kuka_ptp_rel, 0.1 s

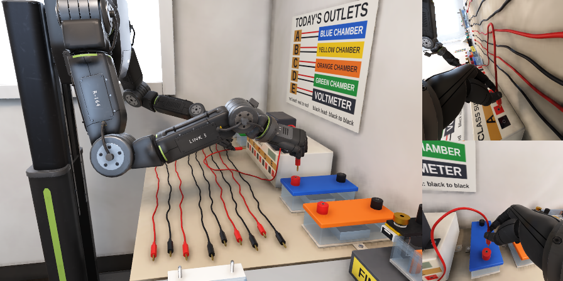R joints 4 12 6 108 19 -53 37, 563 -259 156, 44 45 -78, 84 -50 19, 0, tips 16 33 104, 14 49 106, 5 37 56, -8 35 49, -18 34 45. L joints 4 36 -33 98 72 -27 -114, 485 130 42, 81 -11 -58, 15 99 3, 0, tips 17 -32 104, 14 -48 105, 5 -37 57, -8 -34 50, -18 -34 46. Torso joints 820. Base. Camera 234 -935 410, 15 94 -30, 99 -15 0

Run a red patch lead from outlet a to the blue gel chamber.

R: PTP_REL {A1 -0.31, A2 0.07, A3 0.25, A4 -0.59, A5 1.35, A6 0.88, A7 -0.15}
L: PTP_REL {A1 0.89, A2 0.00, A3 -0.15, A4 -1.08, A5 2.63, A6 -1.27, A7 -3.36}
L: GRIP(0.5)
